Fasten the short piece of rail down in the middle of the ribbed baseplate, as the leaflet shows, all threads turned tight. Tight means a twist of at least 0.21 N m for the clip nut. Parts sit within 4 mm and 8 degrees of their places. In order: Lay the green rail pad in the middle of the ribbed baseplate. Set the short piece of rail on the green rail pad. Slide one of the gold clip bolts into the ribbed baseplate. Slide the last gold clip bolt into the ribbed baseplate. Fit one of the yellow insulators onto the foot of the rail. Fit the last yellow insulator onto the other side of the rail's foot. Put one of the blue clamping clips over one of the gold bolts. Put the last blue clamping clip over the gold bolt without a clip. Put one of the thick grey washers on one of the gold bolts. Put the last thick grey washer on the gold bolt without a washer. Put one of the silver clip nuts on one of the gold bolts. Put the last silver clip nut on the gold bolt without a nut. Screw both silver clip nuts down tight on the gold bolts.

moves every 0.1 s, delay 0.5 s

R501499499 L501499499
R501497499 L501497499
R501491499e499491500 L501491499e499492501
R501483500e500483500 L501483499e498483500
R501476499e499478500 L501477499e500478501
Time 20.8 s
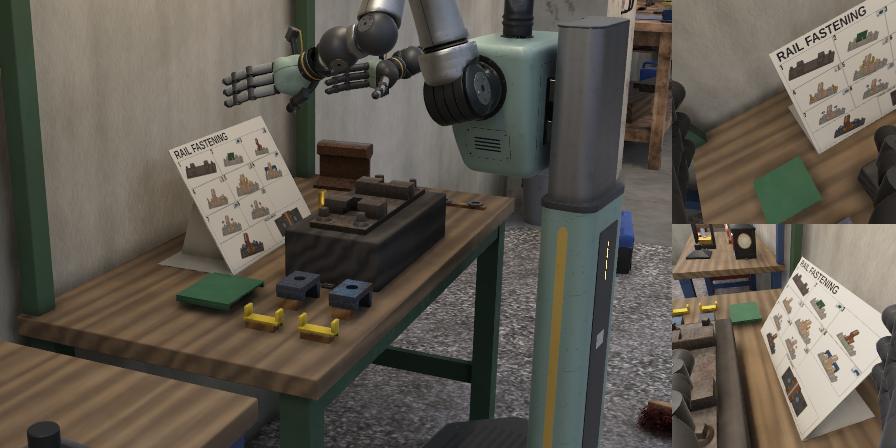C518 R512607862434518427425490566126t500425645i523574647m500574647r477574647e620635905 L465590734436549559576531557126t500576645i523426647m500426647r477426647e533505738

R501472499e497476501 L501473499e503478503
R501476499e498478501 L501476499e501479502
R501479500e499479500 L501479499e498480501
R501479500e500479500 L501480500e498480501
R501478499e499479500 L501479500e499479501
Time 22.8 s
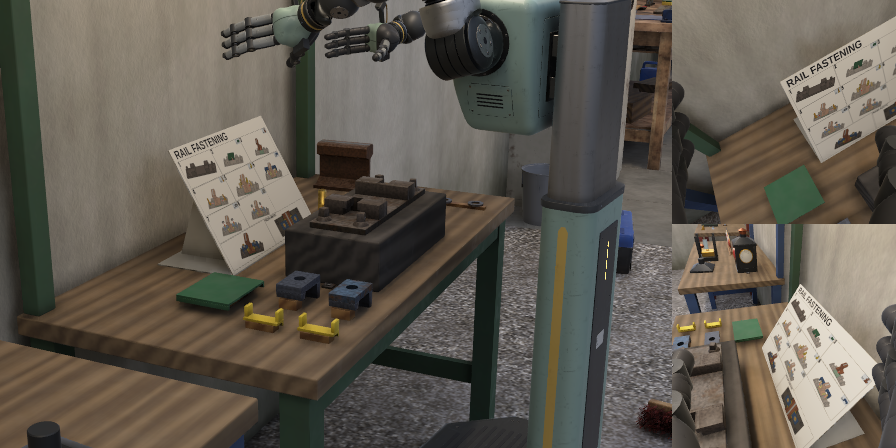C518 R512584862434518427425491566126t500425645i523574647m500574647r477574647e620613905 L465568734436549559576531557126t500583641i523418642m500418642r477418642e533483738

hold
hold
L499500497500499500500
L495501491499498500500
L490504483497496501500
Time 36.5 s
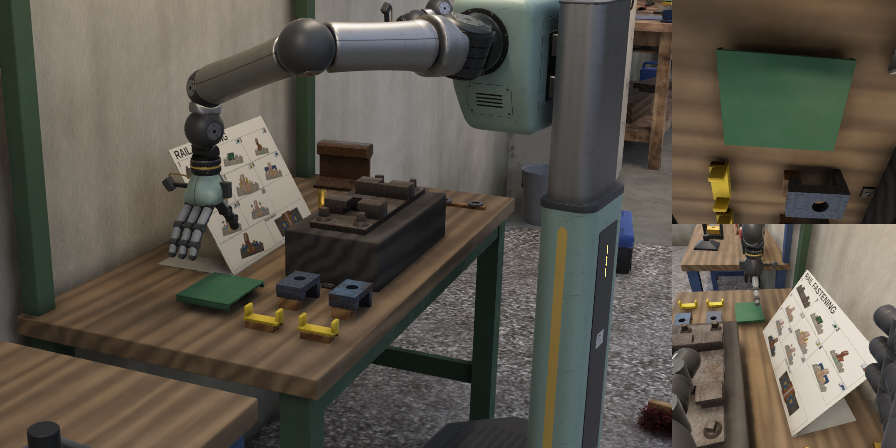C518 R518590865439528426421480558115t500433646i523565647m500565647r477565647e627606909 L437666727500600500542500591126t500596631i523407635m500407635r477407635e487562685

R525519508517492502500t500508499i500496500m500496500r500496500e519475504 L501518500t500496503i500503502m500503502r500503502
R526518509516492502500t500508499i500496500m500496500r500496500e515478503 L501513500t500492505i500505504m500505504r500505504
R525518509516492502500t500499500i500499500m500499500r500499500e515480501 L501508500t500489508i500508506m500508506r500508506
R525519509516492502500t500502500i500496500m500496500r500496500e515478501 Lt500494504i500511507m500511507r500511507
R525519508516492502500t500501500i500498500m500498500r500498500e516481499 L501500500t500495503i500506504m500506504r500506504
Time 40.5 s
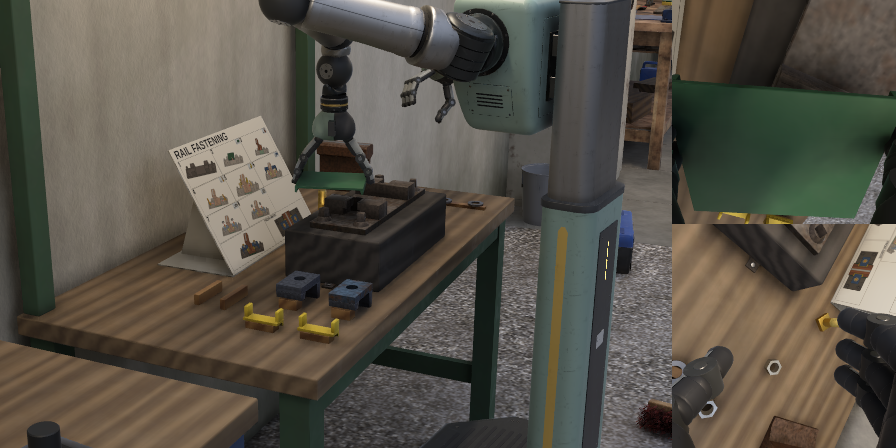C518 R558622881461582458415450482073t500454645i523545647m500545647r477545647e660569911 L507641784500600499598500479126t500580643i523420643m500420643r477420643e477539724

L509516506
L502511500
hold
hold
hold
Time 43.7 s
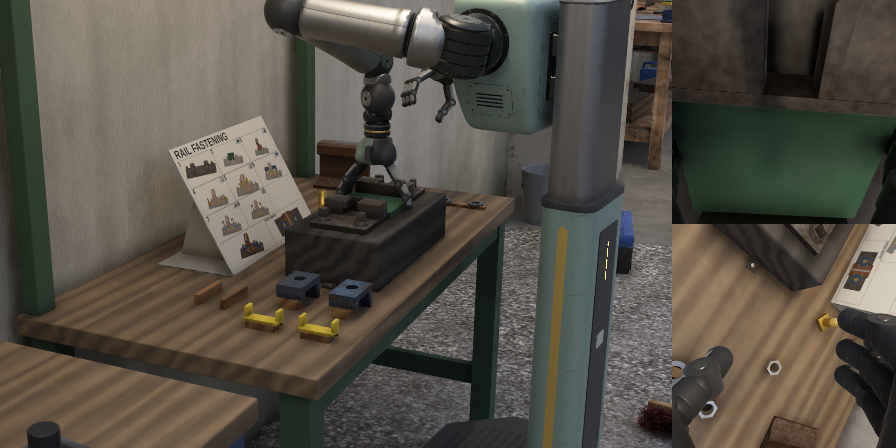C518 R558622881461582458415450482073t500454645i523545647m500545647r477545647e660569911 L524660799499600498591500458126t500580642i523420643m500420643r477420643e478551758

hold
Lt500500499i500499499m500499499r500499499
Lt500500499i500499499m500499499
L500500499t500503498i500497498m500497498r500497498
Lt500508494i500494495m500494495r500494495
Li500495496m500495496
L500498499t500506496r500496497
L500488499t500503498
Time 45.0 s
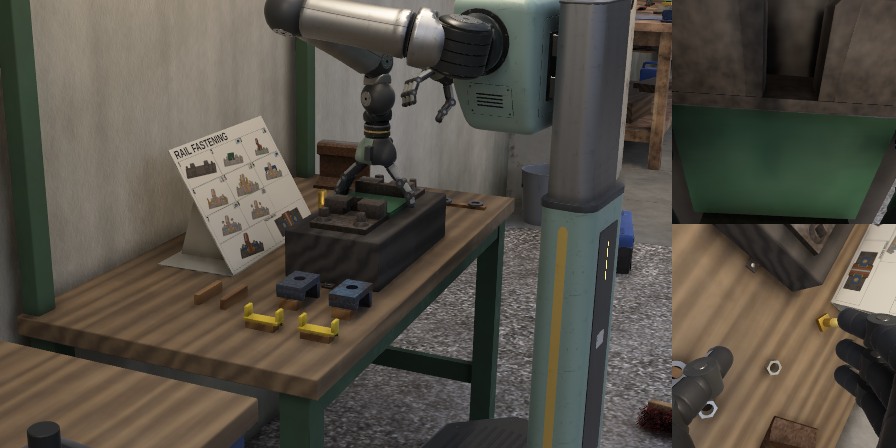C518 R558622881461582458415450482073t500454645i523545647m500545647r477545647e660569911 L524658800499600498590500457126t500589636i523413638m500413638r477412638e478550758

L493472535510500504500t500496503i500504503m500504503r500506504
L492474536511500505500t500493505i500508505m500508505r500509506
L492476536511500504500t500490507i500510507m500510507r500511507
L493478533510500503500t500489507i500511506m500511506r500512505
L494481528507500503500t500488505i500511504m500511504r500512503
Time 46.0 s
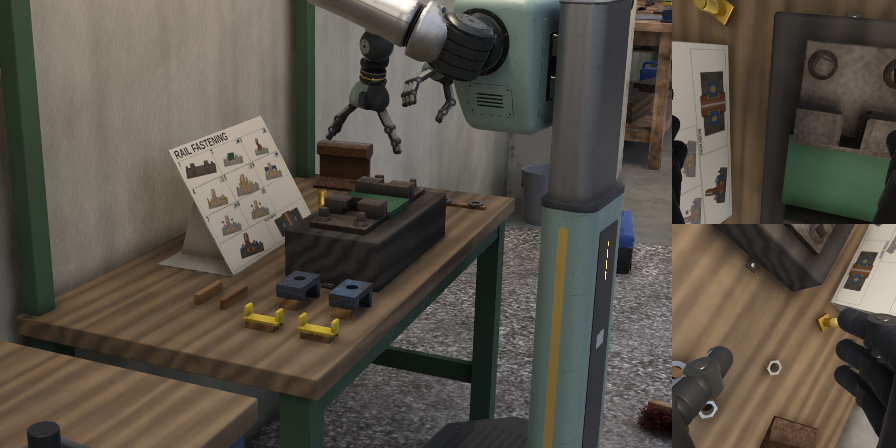C518 R558622881461582458415450482073t500454645i523545647m500545647r477545647e660569911 L517629830489597523590520460126t500580643i523423645m500423645r477425646e484531759

Lt500493500i500511500m500511500r500511500
Lt500490500i500511500m500511500r500511500
Lt500488500i500506500m500506500r500506500
Lt500489499i500506500m500505500r500505500 B500499499
Lt500489499i500505500m500504500 B502496491
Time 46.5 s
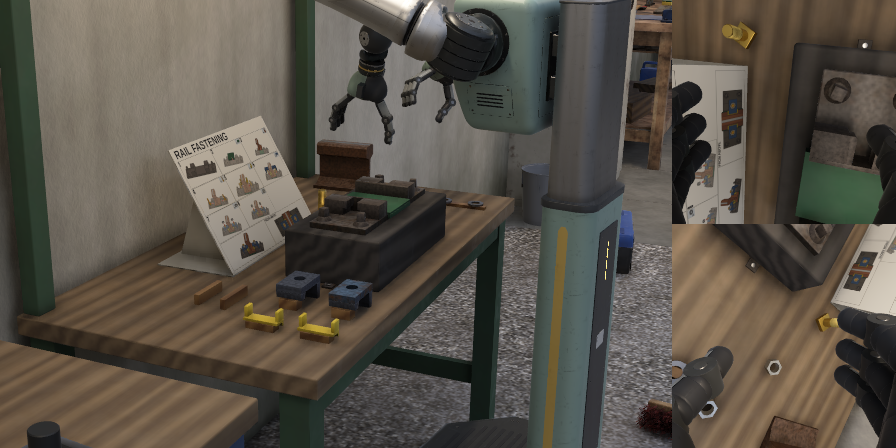C518 R558622881461582458415450482073t500454645i523545647m500545647r477545647e660569911 L516626834488596526589522461112t500570645i523440646m500440646r477441646e485531760

Lt500490499m500504500 B506490479
Lt500500501i500502500m500502500r500502500 B510484466
Lt500501500 B513478455
Lt500499500m500501500 B515473445
L502499501t500493499 B516469438
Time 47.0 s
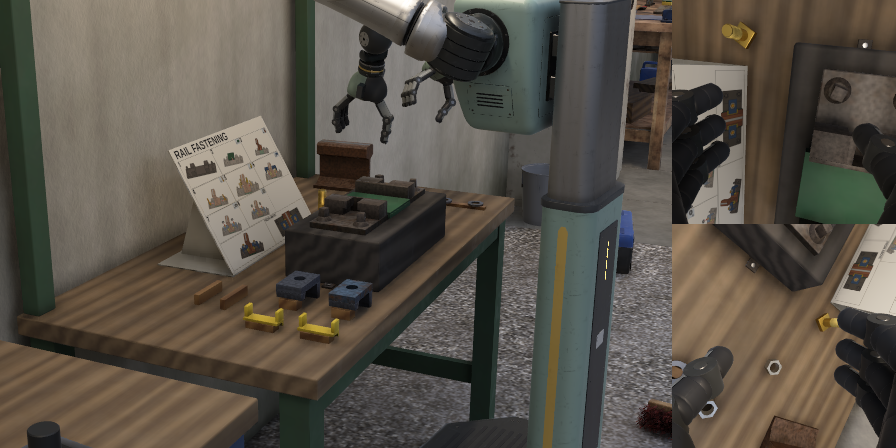C518 R558622881461582458415450482073t500454645i523545647m500545647r477545647e662569912 L517626834488596526589522461087t500557645i523452646m500452646r477453646e485531762

Lt500493500i500503500m500503500r500502500 B518465430
Lt500498500i500501500m500501500r500500501 B519463426
Lt500498500i500500501m500499500r500499500 B519462424
Li500499500m500499500r500499500 B518463425
Lt500499500 B518466430
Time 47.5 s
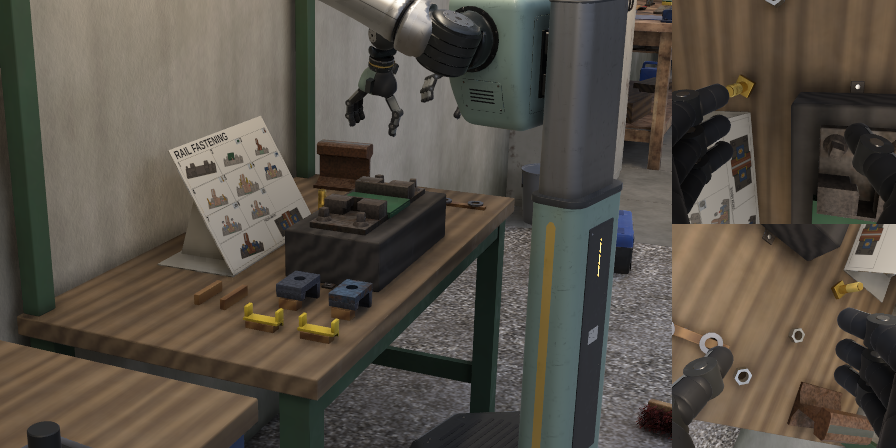C518 R577622900455582465413451496073t500454645i523545647m500545647r477545647e687569914 L528627861493596528582522447080t500552645i523454646m500454646r477455646e486531798

B517468435
L497499496501500500500 B515471440
B512476451
L499499498 B510481461
B508487473
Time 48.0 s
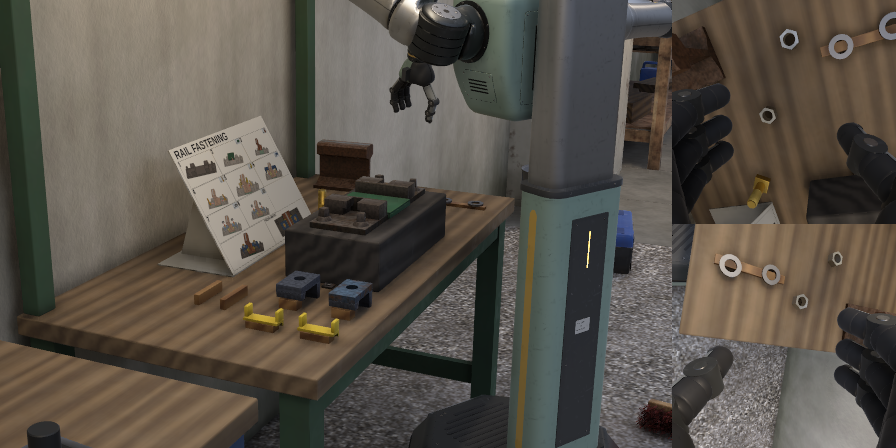C518 R618622926447582478416450520073t500454645i523545647m500545647r477545647e727569908 L560627902500596529564522426074t500547645i523455647m500455646r477455646e501531853

B504494487
hold
hold
hold
hold
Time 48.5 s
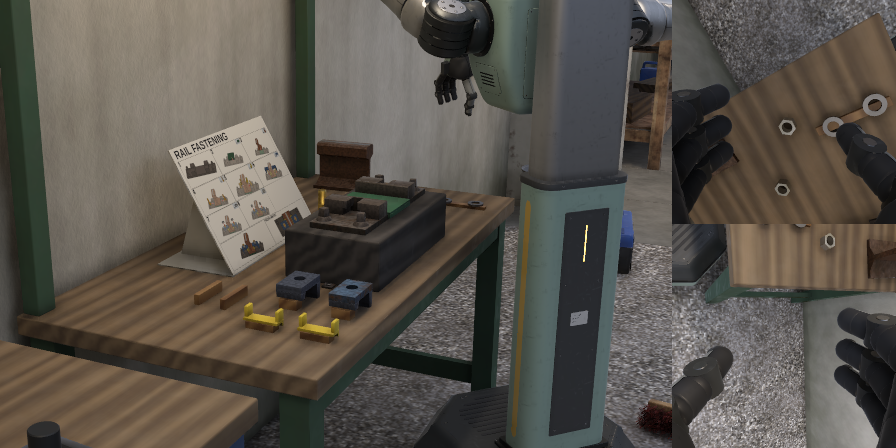C518 R650622936443582489421450537073t500454645i523545647m500545647r477545647e750569899 L589626924506596528548522415074t500547645i523455646m500455646r477455646e518531883

hold
hold
hold
hold
R490501498502498500500 L492500500500496499500
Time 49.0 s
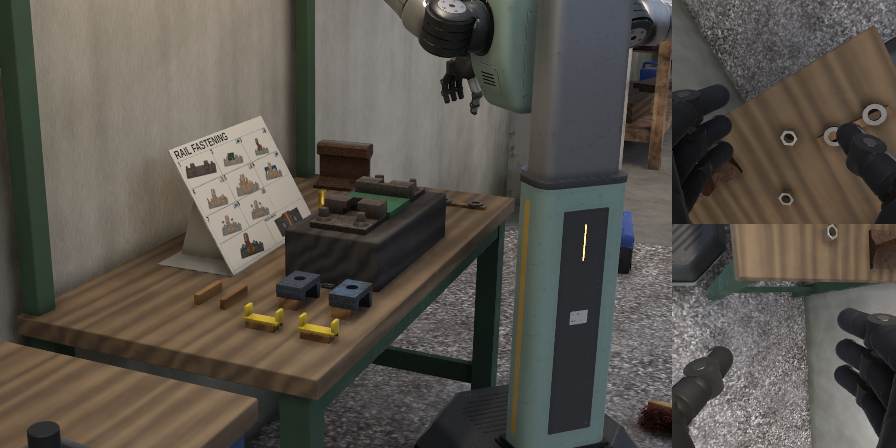C518 R650622936444582490421450537073t500454645i523545647m500545647r477545647e750569898 L589626924506596529548522415074t500547645i523455646m500455646r477455646e519531884

R482504498504496501500 L484502504499492498500
R474506499506495502500 L477504506498488498500
R469506499508494502500 L474504507498486497500
R467507498510492502500 L473503507498484497500
R466507498510492502500e478520523 L473503506497483497500
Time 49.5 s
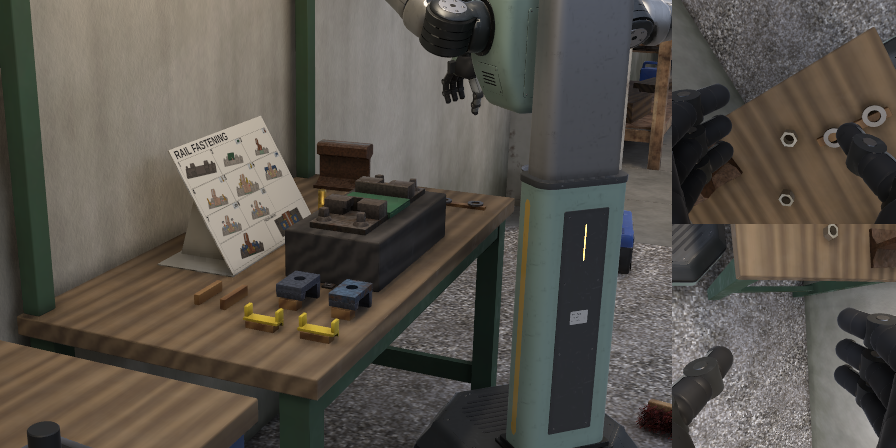C518 R649622936443582490421450536073t500454645i523545647m500545647r477545647e750571900 L588626924506596529549522416074t500547645i523455646m500455646r477455646e518531884

R465507497510491502500e475518524 L473504506497482497500
R466507497511491501500e476516522 L474504506498482497500
R467507498511491501500e476511521 L475503506498482498500
R467507498511491502500e477509519 L476503506498483498500
R469507498511492502500 L477503506498483497500
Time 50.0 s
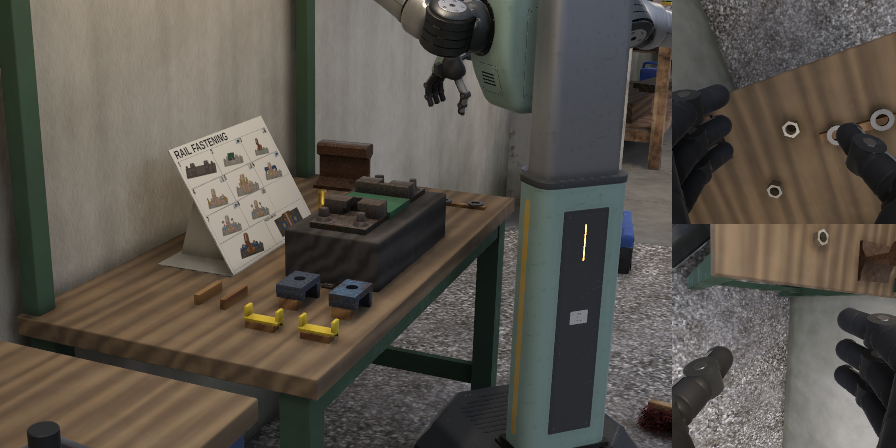C518 R635626936442581494420444519073t500454645i523545647m500545647r477545647e740583911 L576629928504596526569516430074t500547645i523455646m500455646r477455646e510535879

R470506498511492502500 L477503506498482497500
R470506498511491501500 L477503506499482498500
R470506498511491501500 L478503505499483499500
R470506498511491501500 L478502505499483499500
R471506498511491501500 L478502506498482498500
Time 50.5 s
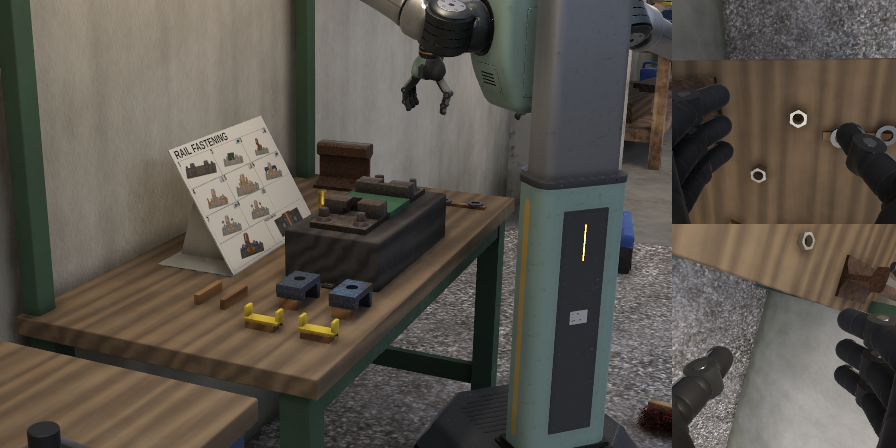C518 R617631936440580500420440494073t500454645i523545647m500545647r477545647e728590922 L562631932501597522589509455074t500547645i523455646m500455646r477455646e504538875

R471507498511492501500 L478503506498482498500
R472507498511492500500 L479503505499482499500e498502499
R472506498511492500500 L479503505499482499500e500496499
R472506498511492500500 L479502506499483499500e501494499
R472506498511492500500 L480503505499483499500e501498500
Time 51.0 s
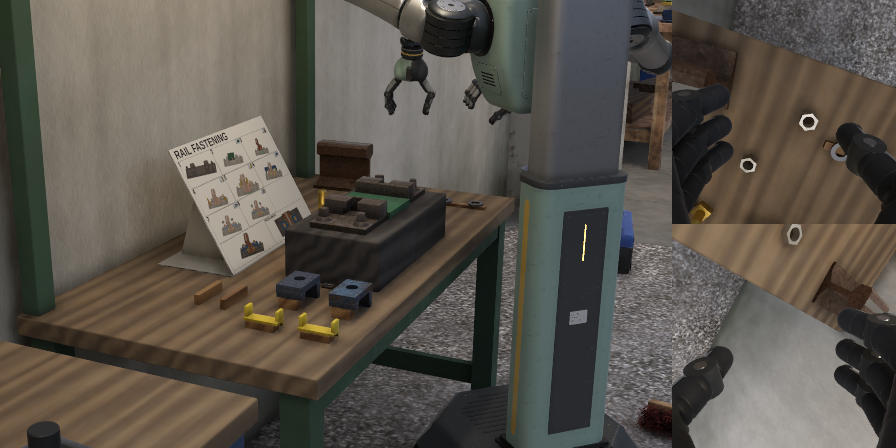C518 R600635936438579505424443468073t500454645i523545647m500545647r477545647e713598928 L550633936498598519599505487074t500547645i523455646m500455646r477455646e501541873

R471506499511491500500 L480503505500483499500
R471506499511491500500 L478502506500482499500
R471506498511492500500 L478503506499482499500
R471506498511492500500 L479503506499483500500
R470507498512492500500 L478503506500483500500
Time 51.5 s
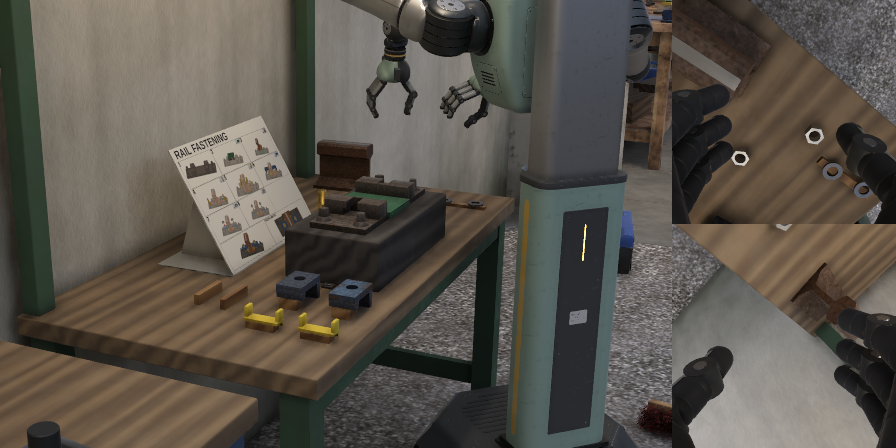C518 R584639935437577511431452446073t500454645i523545647m500545647r477545647e698603932 L538635939495599515598502521074t500547645i523455646m500455646r477455646e500540872

R470507498512493500500e474511497 L478503506500482500500
R469508498511492499500e473510497 L477503506500482500500
R468508499511492499500 L477504506500482500500
R467509500512492499500 L476506507500482500500
R467511500511493499500 L476508507500482500500
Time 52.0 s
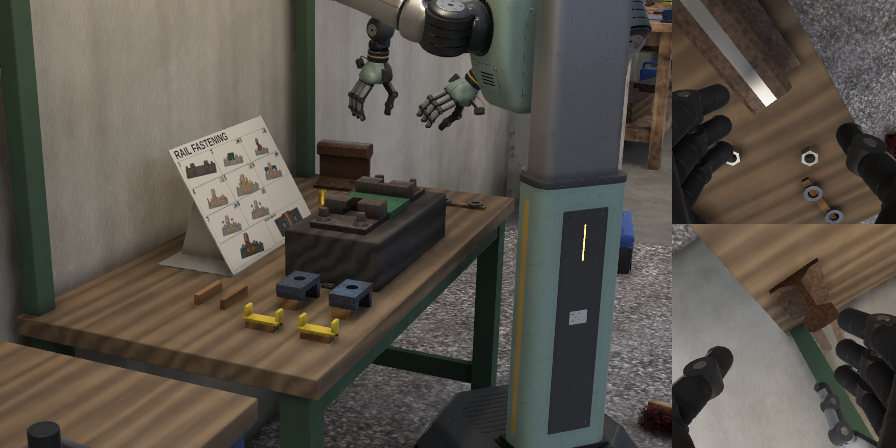C518 R568643935436575517442466426073t500454645i523545647m500545647r477545647e684607933 L526637943492599512585500552074t500547645i523455646m500455646r477455646e499543872

R469511501510493499500 L477509507500483501500
R471512501510493499500 L478513507500483501500
R475513502509494500500 L481516506501484501500
R480512503506496500500 L488518503501488501500
R487510503504498500500 L495517501500492501500
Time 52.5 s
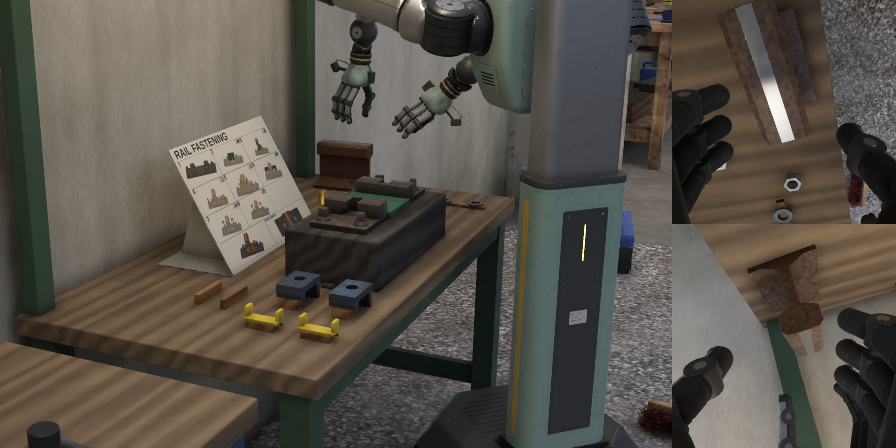C518 R549648935434572523453485413073t500454645i523545647m500545647r477545647e669610932 L512640947490599508563500578074t500547645i523455646m500455646r477455646e499547874

R494506501 L499510500
R499501500 L501502499500499500500
hold
hold
hold
